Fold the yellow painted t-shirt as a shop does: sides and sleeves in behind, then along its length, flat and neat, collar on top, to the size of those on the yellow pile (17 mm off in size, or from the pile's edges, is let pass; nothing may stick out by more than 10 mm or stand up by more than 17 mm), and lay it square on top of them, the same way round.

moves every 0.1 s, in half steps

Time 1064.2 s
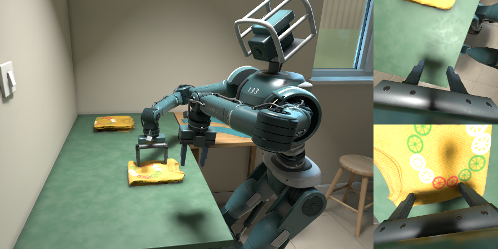C519 R468649555502600496403501476104e500590623 L508613479490599507598509519054e549556410

R501506565
R500506562
R500504562
R500504562
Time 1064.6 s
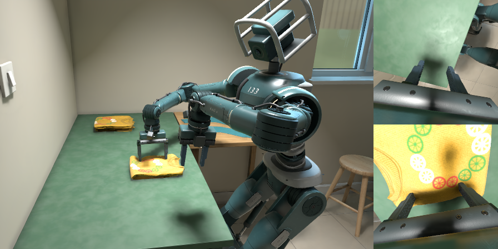C519 R467649567502600496403501476104e505588633 L508613479490599507598509519054e549556410

R501506565
R502506563503502499500
R500504562
R500506562
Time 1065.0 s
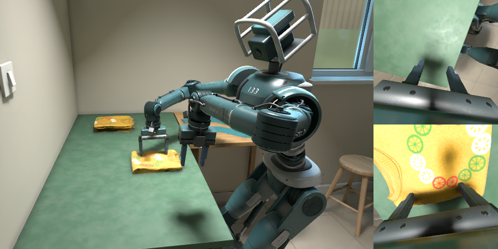C519 R467649580501600496403501477104e510587641 L508613479490599507598509519054e549556410

R500506562
R502504563
R502504563
R502504563
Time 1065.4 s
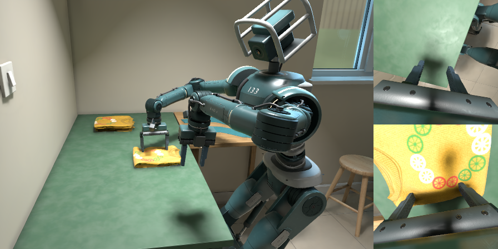C519 R467649592501600496403500477104e517585648 L508613479490599507598509519054e549556410

R502506563e525484525
R502506563
R502504563
R504506562503500497500
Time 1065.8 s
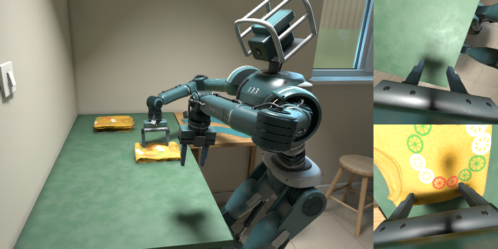C519 R467650605501600496403501477104e523582653 L508613479490599507598509519054e549556410

R504504557505500498500
R503504553
R502506546504502500500
R501506541504502500500
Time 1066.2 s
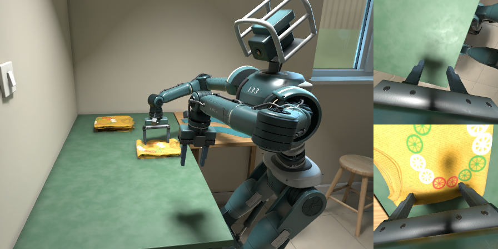C519 R467650614501600499403501477104e527581656 L508613479490599507598509519054e549556410

R502504535505500498500
R501504530505500498500
R501506524504500500500
R504506519
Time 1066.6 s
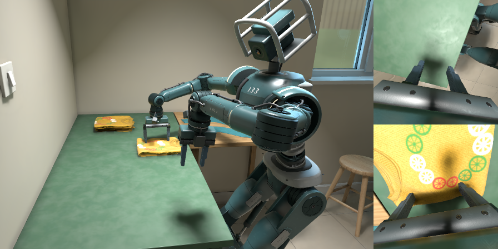C519 R467650620501600501403501477104e529580658 L508613479490599507598509519054e549556410

R502504511
hold
hold
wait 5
R503506508
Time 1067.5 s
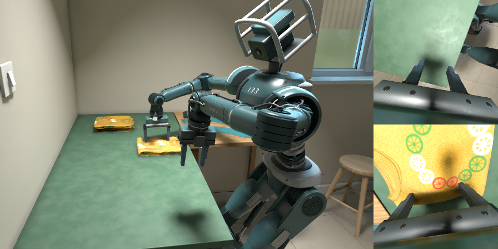C519 R467650620501600501403501477104e530580658 L508613479490599507598509519054e549556410

R503506514503502499500
R503504520
R503504525503500497500
R503506531
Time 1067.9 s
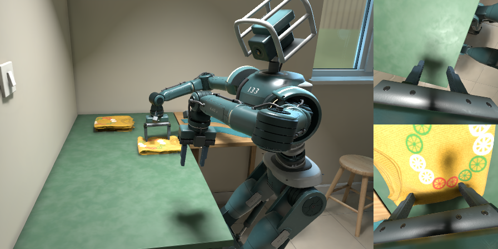C519 R467650624501600503403501477104e531580659 L508613479490599507598509519054e549556410

R502506535504500500500
R503506542
R504504546504502500500
R502504550505502498500
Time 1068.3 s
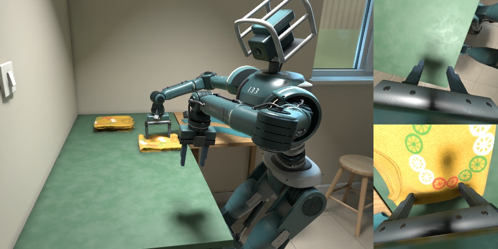C519 R467650633500600505402501478104e534579660 L508613479490599507598509519054e549556410

R502506552505500498500
R502506552505500498500
R501504554506502500500
R500504556506502500500
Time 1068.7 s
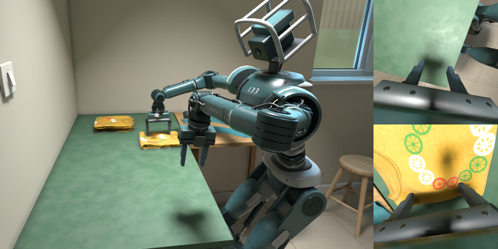C519 R467650643499600508402501478104e536578662 L508613479490599507598509519054e549556410

R498506555505500498500
R497504552505500498500
R497504552507500498500
R496506554
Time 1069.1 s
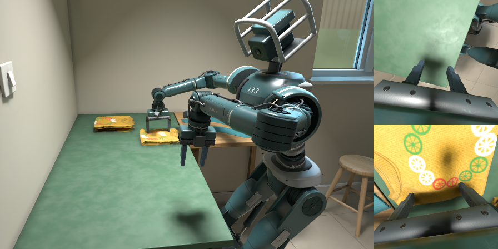C519 R466650654499599511403502478104e538577662 L508613479490599507598509519054e549556410

R495504554504502500500
R495504552506502500500
R495504552507500498500
R495504554505500498500
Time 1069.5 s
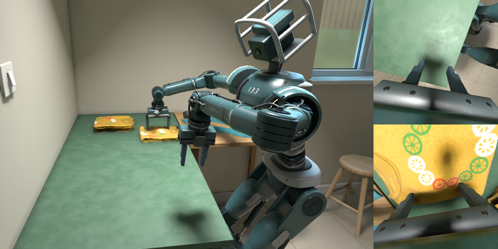C519 R464649664499599514403502478104e538577662 L508613479490599507598509519054e549556410

R495506554504500500500
R495506552506500500500
R495504552e491500496
R493504551505502498500e483498494
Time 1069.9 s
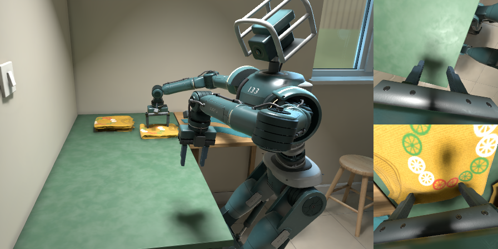C519 R462649675498599517402501478104e537578662 L508613479490599507598509519054e549556410

R493504551507502498500
R493504551
R495506554504500500500
R493506553504500500500
